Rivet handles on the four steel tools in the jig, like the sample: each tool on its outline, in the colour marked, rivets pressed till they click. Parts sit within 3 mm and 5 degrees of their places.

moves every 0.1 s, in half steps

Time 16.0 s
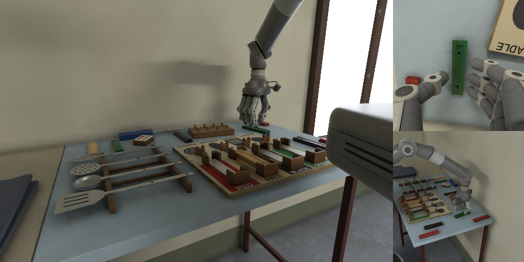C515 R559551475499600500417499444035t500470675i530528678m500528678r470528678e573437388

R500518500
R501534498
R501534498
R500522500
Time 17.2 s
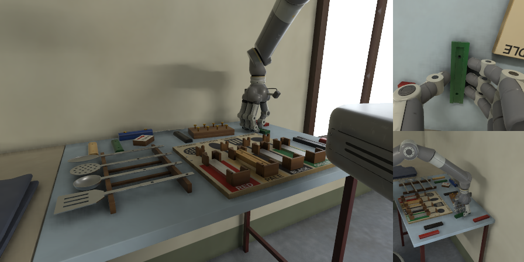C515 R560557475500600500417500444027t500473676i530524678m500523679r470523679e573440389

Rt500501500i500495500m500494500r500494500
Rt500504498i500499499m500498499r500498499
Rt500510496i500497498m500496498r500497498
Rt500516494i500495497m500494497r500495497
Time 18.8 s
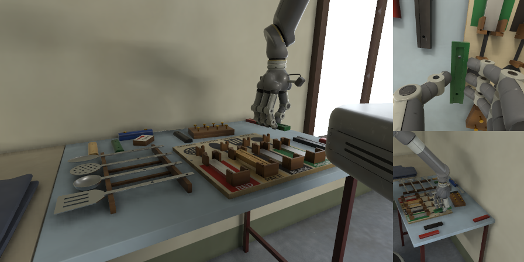C515 R565543435500600501413500450024t500475675i530523678m500522678r470522678e576410363

R512496404498506499500
R513496402497506501500
R513496402497506501500
R514498405498504499500
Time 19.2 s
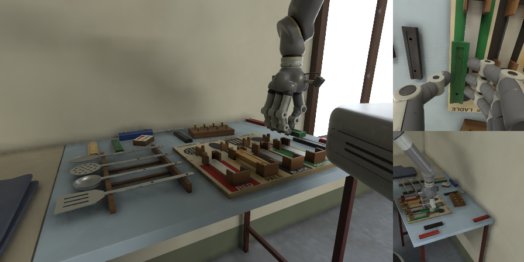C515 R568543414499600501411500454024t500475675i530523678m500522678r470522678e579401350

R514502406498504499500
R510508420
R506516447498502499500
R504516474
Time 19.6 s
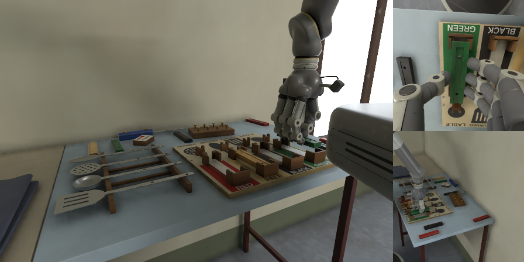C515 R570545398500600501410500456024t500475675i530523678m500522678r470522678e581396340

R501508492
R501502498
hold
hold
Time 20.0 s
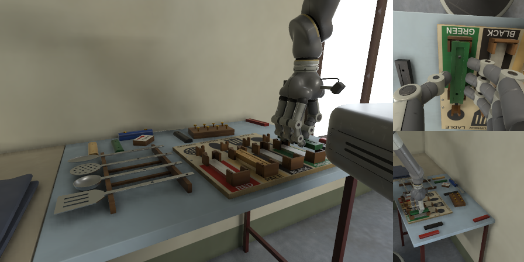C515 R570546398500600500410500456024t500475675i530523678m500522678r470522678e580397341

R499506502500498500500
R499514502
R500520500500498500500
R500524500
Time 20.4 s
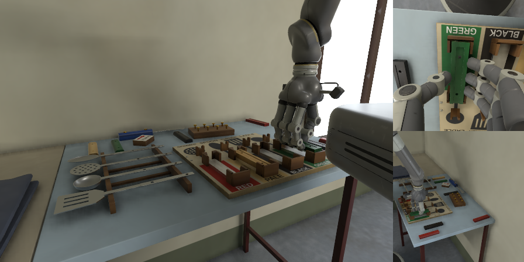C515 R570549398500600500411500455024t500475675i530523678m500522678r470522678e580398343

R500522500
R500518500
hold
hold
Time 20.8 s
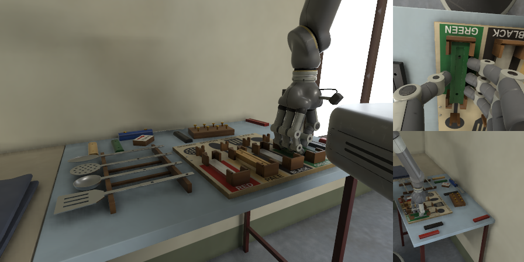C515 R570552398500600500411500455024t500475675i530523678m500522678r470522678e579399347

hold
Rt500510497i500494498m500494498r500494498
Rt500503499i500498499m500498499r500498499
R500498500t500499500i500501500m500501500r500501500
R502492501t500498500i500502500m500502500r500502500
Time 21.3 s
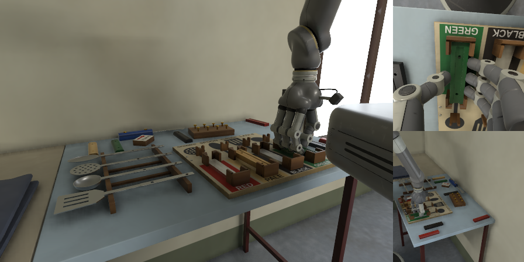C515 R570552398500600500411500455026t500474676i530523678m500523678r470523678e579399346

R503474503t500497500i500503500m500503500r500503500
R509460510t500496500i500504500m500504500r500504500
R533464535t500498500e508496490
R557478562t500498500m500503500r500503500
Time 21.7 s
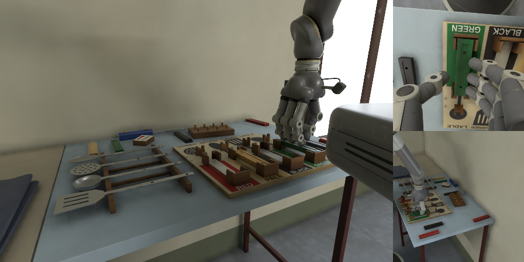C515 R573545402500600501411500455033t500471676i530527678m500527678r470527678e581397342

R566492573498502499500i500501500
R567500574
R566510572500502500500
R561518567
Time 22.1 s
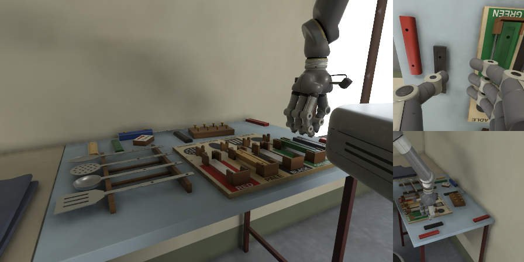C515 R588545418500600499410499456035t500470676i530528678m500529678r470528678e585402353

R544528547
R521534523
R506522507503502499500
hold
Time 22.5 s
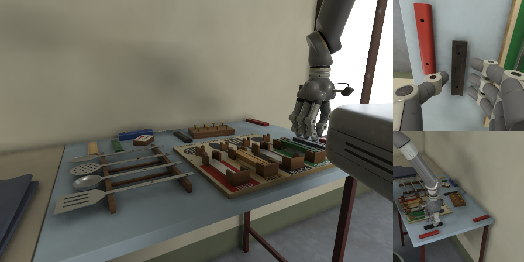C515 R594551425500600499410499457036t500470676i530528678m500529678r470528678e588407361

hold
hold
hold
R500518500
